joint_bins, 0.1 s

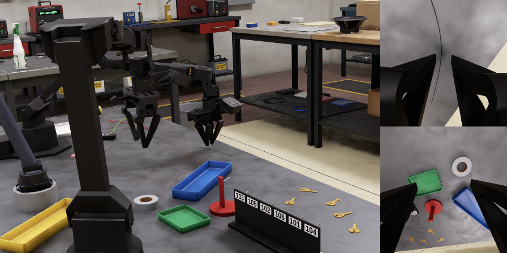R joints 59 -8 108 1 82 61, 216 -205 179, -2 -1 -100, 3 100 -1, 66. L joints 32 49 51 1 80 -35, 535 170 24, -1 -2 -100, 92 40 -1, 19. Camera -95 -1285 497, 35 90 -26, 92 -38 -6

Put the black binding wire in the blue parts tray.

128 128 128 128 128 128 255 128 129 129 128 127 128 72
